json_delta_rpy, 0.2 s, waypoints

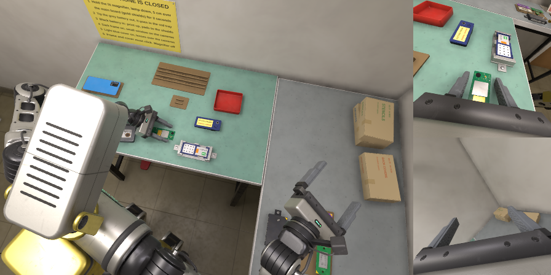R 418 -438 452, 98 -16 -7, -17 -92 -35, 110. L 426 117 15, 31 -74 -59, -92 -38 0, 56. Base. Camera 140 -277 1038, 33 22 -92, 58 -82 1

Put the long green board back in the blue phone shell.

{"right": {"position": {"x": 0.2, "y": 0.0, "z": -0.2}}, "left": {"position": {"x": -1.0, "y": -0.3, "z": -1.0}, "rotation": {"roll": 0.1, "pitch": 0.0, "yaw": 0.0}, "grip": 0.35}, "base": {"forward": -0.1, "left": -0.1, "turn_left": 0.0}}
